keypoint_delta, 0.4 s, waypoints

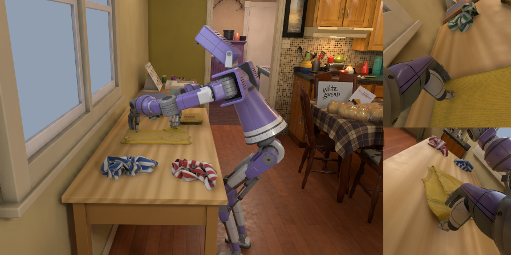R -79 610 1972, -2 100 -6, -24 -7 -97, 49, tips 15 14 124, 21 79 126, 4 79 126, -13 79 121. L -341 624 1922, -2 100 4, 39 5 -92, 32, tips 15 -23 124, 21 -69 125, 4 -70 125, -12 -71 121. Base. Camera 1450, 1 30 95, 100 -2 0

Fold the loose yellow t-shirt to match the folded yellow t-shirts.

R500524508500502501497499493t500500500i500500500m500499500r500500500 L500514503497501505501501496t500500500i500501500m500500500r500500500 B500500500
